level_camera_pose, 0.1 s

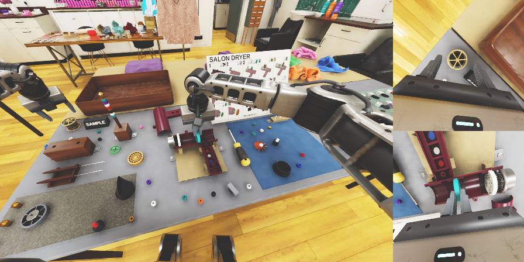R 4 383 351, 0 100 0, -97 0 -23, 10. L -593 368 448, -23 94 25, 73 0 69, 75. Base. Head 1 47. Camera 453, 0 73 68, 100 0 0
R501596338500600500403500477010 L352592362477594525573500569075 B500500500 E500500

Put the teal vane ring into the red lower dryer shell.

R501596338500600500403500477025 L351597363
